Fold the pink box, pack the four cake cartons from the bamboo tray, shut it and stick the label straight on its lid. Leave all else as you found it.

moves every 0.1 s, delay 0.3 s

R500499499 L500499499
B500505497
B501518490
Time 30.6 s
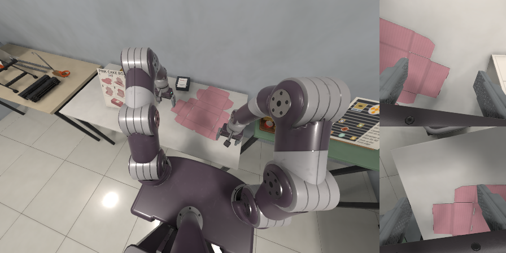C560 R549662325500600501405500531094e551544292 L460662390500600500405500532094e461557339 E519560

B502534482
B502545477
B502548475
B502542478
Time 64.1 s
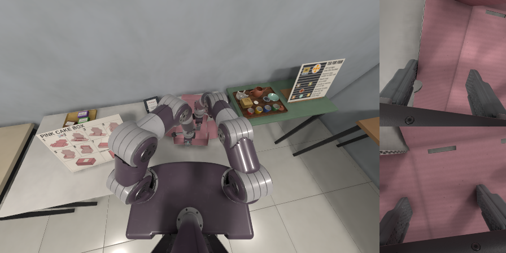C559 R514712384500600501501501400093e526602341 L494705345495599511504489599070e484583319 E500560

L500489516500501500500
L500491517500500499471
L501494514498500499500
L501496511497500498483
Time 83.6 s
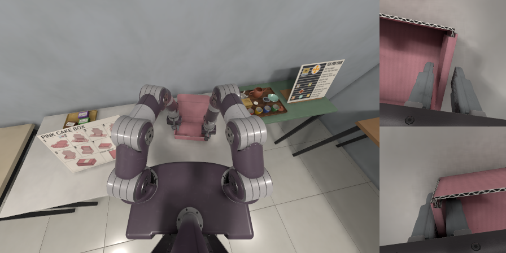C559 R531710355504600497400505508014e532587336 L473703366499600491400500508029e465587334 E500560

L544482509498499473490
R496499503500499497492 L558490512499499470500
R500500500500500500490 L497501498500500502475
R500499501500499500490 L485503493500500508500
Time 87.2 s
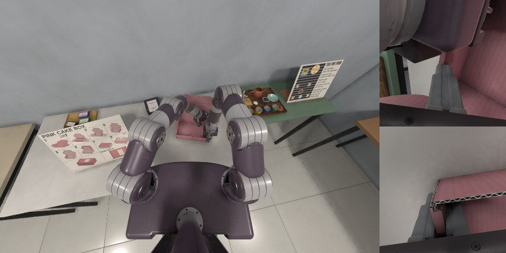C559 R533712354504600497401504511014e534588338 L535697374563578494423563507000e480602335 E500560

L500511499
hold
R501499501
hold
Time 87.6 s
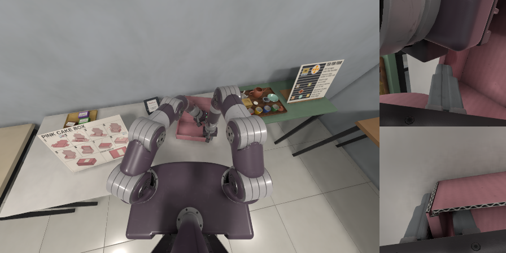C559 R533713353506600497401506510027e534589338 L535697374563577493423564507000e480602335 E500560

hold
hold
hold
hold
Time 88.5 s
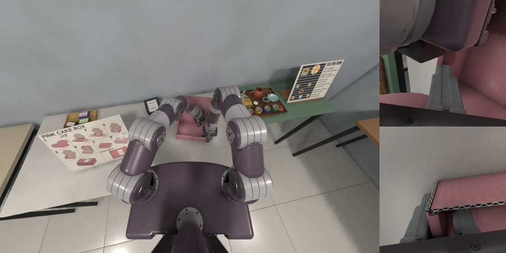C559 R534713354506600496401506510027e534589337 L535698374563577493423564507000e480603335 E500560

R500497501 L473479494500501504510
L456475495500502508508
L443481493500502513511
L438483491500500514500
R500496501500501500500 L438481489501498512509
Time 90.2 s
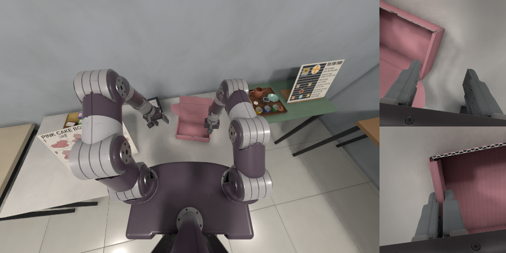C559 R534702360499600491401500511009e538582337 L450663354530595509405530495062e440552308 E500560

R481499484500504499500 L439475486503494508500
R473499477500506499500 L438475486502494508507
R468499473500507500500 L436477486502493508500
R466500472500507500500 L435480487503493508500
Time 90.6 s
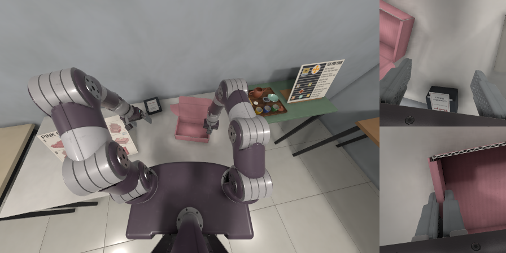C559 R530702358499600491401501514009e534581336 L425653348519597516403521488086e434545296 E500560

R466500473500507500500 L435484490503494508500
R468500474500507500500 L434489493502494507500
R472500478500506500500 L433492496502494507500
R477500481500505500500 L433495497503494507500
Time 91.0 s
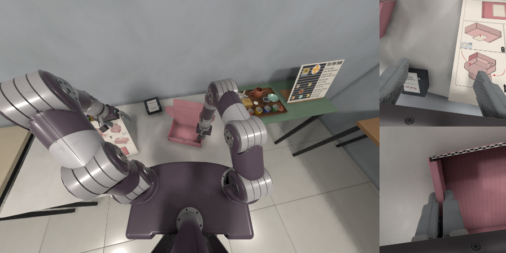C559 R516702347499600492403501524009e522579331 L398644343508597522403513479093e427543291 E500560

R484500486500503500500 L432495498503494508500
R490501491500502500523 L437495497503494507500
R496501495 L461497497
L486498498
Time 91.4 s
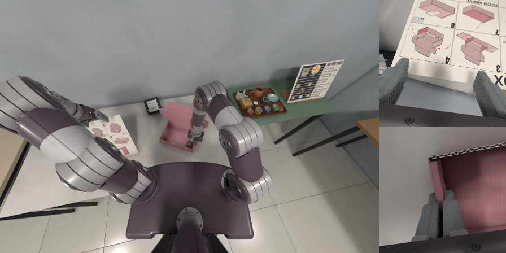C559 R505702338498600492405501532009e514578327 L369641342498597526404505472093e415548292 E500560

L499498499500499502500
hold
hold
hold
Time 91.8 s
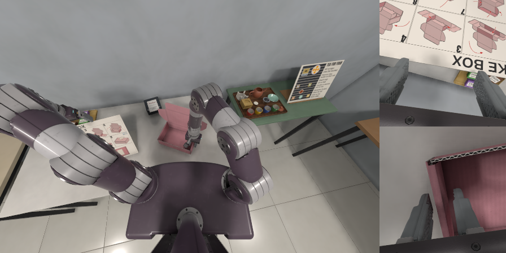C559 R503703336498600492406501534032e513578326 L355641342493596527405502468093e411551293 E500560

hold
hold
L502498499
R501499498 L503497499
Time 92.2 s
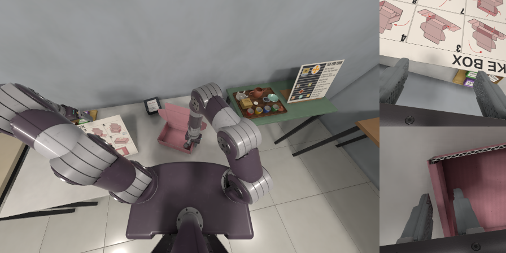C559 R503703336498600492406501534032e513578326 L355640342492596527406501467093e410551293 E500560

hold
hold
hold
R501477500
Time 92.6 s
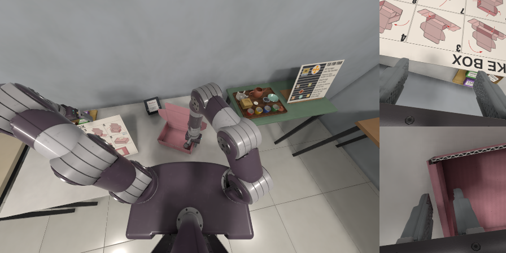C559 R503703336498600492406501534032e513578326 L355640342491596527406501467093e411551293 E500560

R504458500
R524462503501496500500
R546476507501492500500
R557484510501491500500
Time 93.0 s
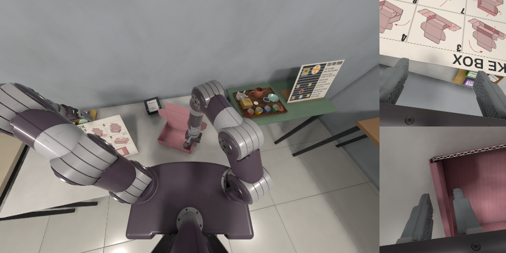C559 R503694336498600492406501534032e515570323 L356640342491596527406501467093e411551292 E500560

R558486511501491500503
R558486510502490500500
R558487507502488499500
R559490504502486499500
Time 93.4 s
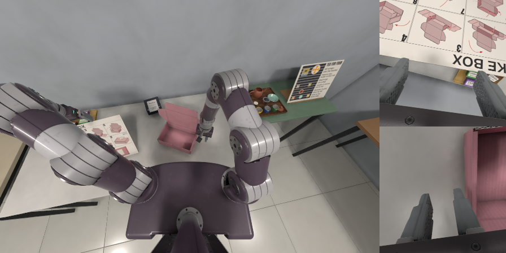C559 R524685341498600494402499522034e531562324 L355640342491596527406501467093e410551293 E500560

R560491503503486499500
R561492503503485499500
R561492504503485499503
R560492504503485499500
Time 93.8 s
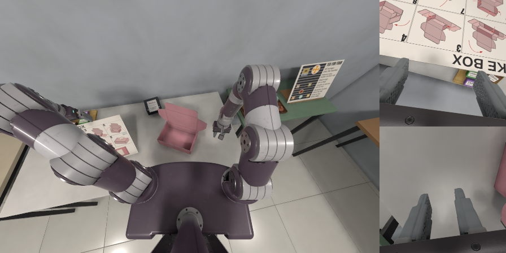C559 R549681344498600497400498503035e550558322 L355640342492596527405501467093e410551293 E500560

R560491503503485499500
R561492503503485498500
R561492503503485498500
R561492503503485499500
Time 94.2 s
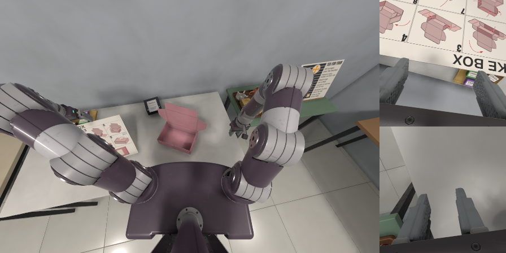C559 R575677346498600502402499481038e566557318 L355640342492596527406501467093e410551293 E500560

R556492502502486499500
R536495501501491499500
R514498500
hold
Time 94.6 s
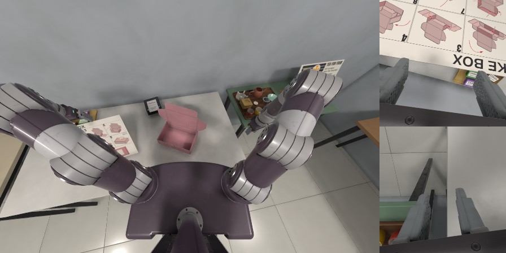C559 R599674347498600505408500460038e579558314 L355640342491596527406501467093e410551293 E500560

hold
hold
hold
B500502499
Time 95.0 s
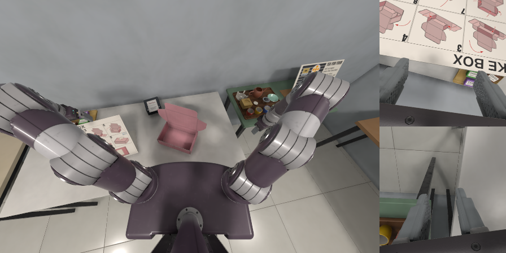C559 R603674348499600505410501457038e581559313 L355640342491596527406501467093e410551293 E500560

B500510496
B500521492
B500532488
B500541484
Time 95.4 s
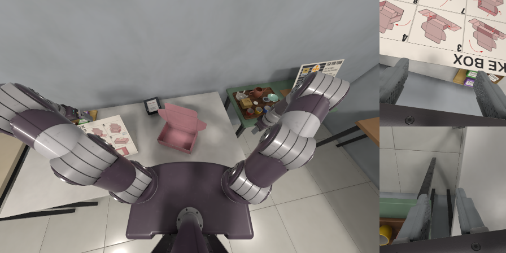C559 R602674348498600505410501457038e579559313 L355639342491596527406500467093e409551293 E500560

B501550481
B501557478
B501562476
B501566475
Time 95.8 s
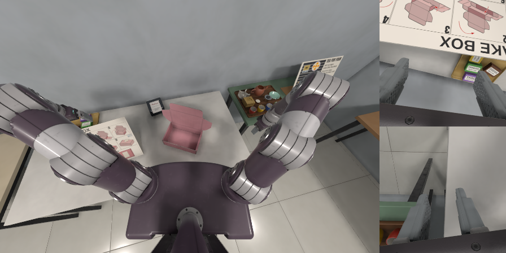C559 R602674348499600505410501457038e580559313 L355640342491596527406501467093e409551293 E500560

B501568474
B501567474
B501565475
B501561477
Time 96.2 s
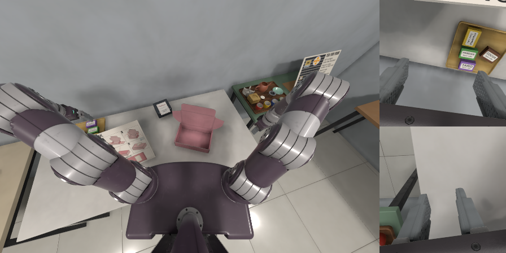C559 R603674348499600505410501457038e581559313 L355640342491596527406501467093e410551293 E500560

B500555479
B500548481
B500539484
B501530488
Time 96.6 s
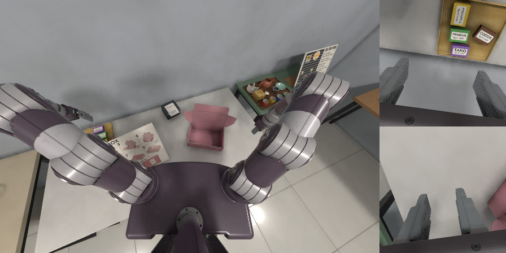C559 R603673348499600505410501457038e582559313 L356640342492596527406501467093e411551293 E500560

B500519493
B500509497
hold
hold
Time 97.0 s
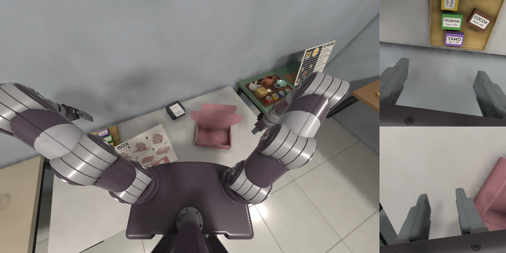C559 R604673348499600505410501457038e583559313 L356640342492596527406501467093e412551293 E500560

hold
hold
hold
hold
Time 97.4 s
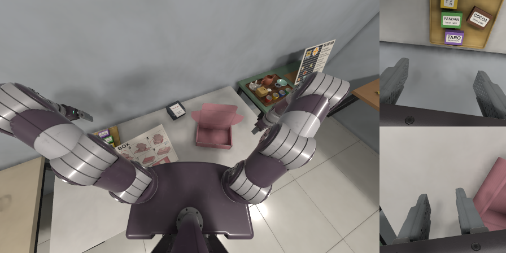C559 R603674348499600505410501457038e580559313 L355640342491596527405501467093e409551293 E500560

hold
hold
L495520504500498500500
L489542510499497500500
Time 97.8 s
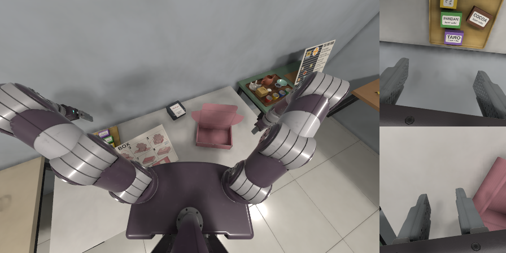C559 R603674348499600505410501457038e581559313 L355640342491596527406501467093e410551293 E500560

L486552513499496500500
L486552513499496500496
L486551512499496500500
L487550511499496500500
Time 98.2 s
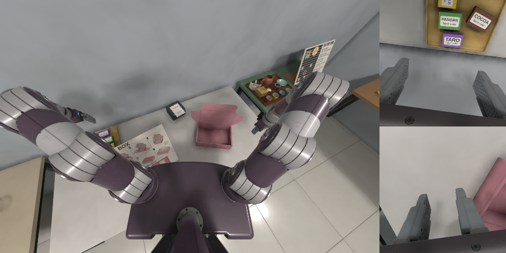C559 R603674348499600505410501457038e581559313 L351654346491596526407501464093e403560298 E500560

L487550511500496501500
L487550512500496501497
L487550512499496500500
L488547512499496500500
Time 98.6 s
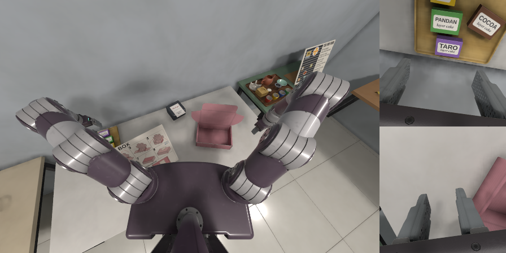C559 R603674347499600505410501457038e581559313 L345676351490597523409501459089e395578306 E500560

L493529507500497501500
L498510502
hold
hold
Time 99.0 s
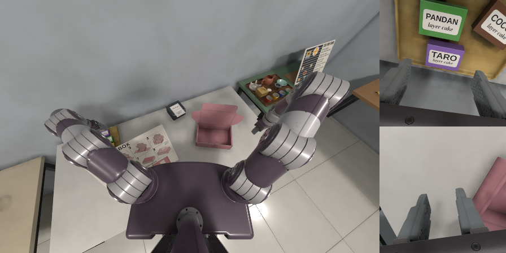C559 R603674347499600505410501457038e581559313 L341695356490597521411500454086e391596310 E500560

L497517505500501500497
L494536510500502500497
L496538508
L499527503501501501496
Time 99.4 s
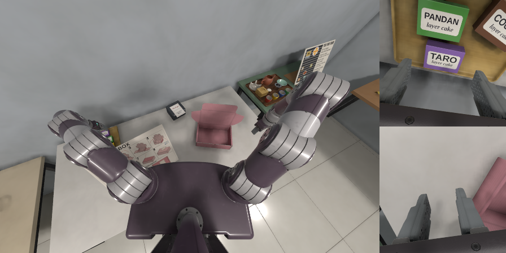C559 R603674348499600505410501457038e581559313 L340697357489597521411500454083e390600311 E500560

L501514500
L501504499501500501496
hold
L500498499500500500496
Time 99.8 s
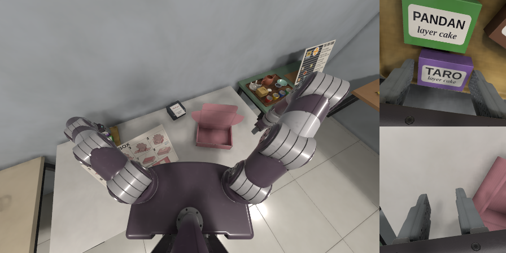C559 R603674347499600505410501457038e581559313 L339710359489597522410500456079e390614312 E500560

hold
L500499500500500500496
hold
L502496499
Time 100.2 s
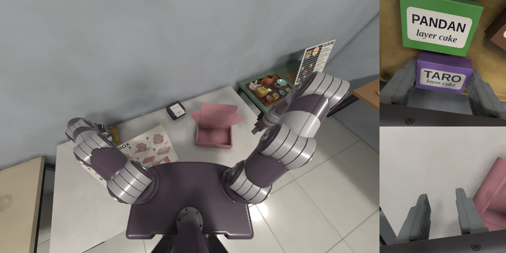C559 R603674347499600505410501457038e581559313 L339710359489597522410500456071e390614312 E500560

L506483500500500500496
L512468501
L531466504499502500500
L550470506499504499500
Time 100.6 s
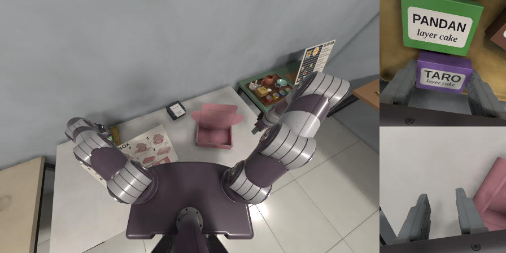C559 R603674347499600505410501457038e581559313 L340708359489597522410500456068e390610312 E500560

L560474507499504498500
L562475507499504498500
L561475508499504498500
L561475507498505498500
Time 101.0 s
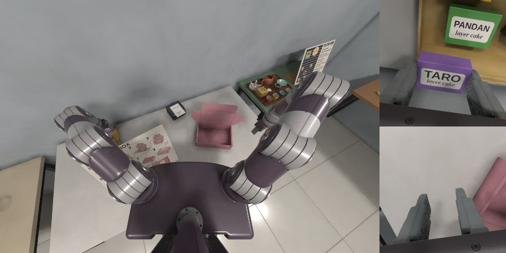C559 R603674347499600505410501457038e581559313 L357695362490597522409500459068e398590315 E500560

L561475506498505499500
L561476506499505499500
L561476505499505499500
L562477503499505499500
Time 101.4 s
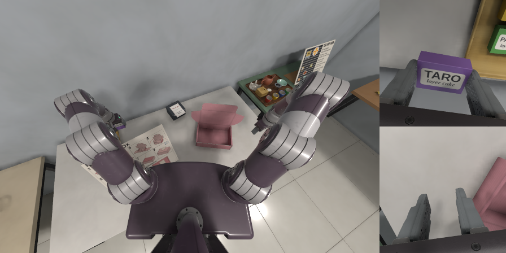C559 R603674347499600505410501457038e581559313 L383685365492598520406499465068e413574318 E500560

L562477502499505499500
L562478502499506499500
L562481502499506499500
L562485501500505499500
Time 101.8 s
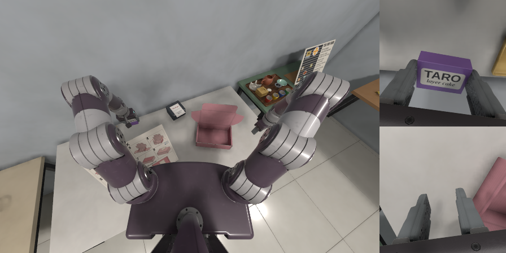C559 R603674347499600505410501457038e581559313 L409675367493598520404499472068e429563318 E500560

L563492500500505499500
L565498499499506499500
L565501499500506500500
L565503498500506500500
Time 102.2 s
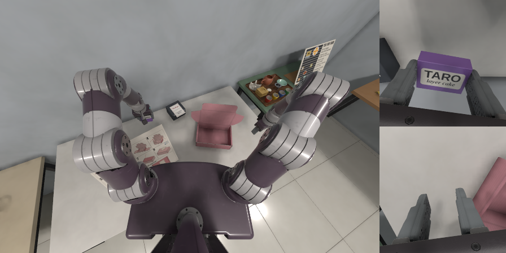C559 R603674347499600505410501457038e581559313 L435669368495598520402499479068e444557316 E500560

L565506496500506499500
L564509494500506499500
L563511493500506499500
L564512493501505499500
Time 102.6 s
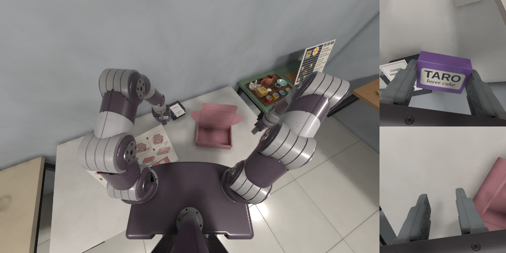C559 R603674347499600505410501457038e580559313 L463670368495598520401498487068e459558316 E500560

L564513493501505499500
L563512493501506499500
L563512492501506499500
L563512491501505499500
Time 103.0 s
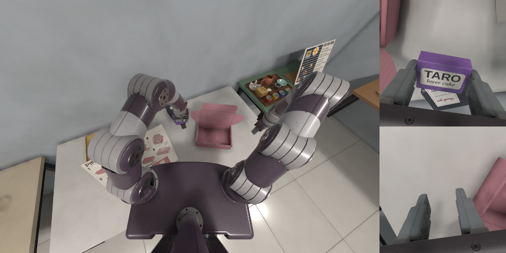C559 R603674347499600505410501457038e580559313 L490676365497598521400498495068e474564316 E500560

L563512490501505499500
L562512488501505498500
L562512488501505498500
L562513488501505498500
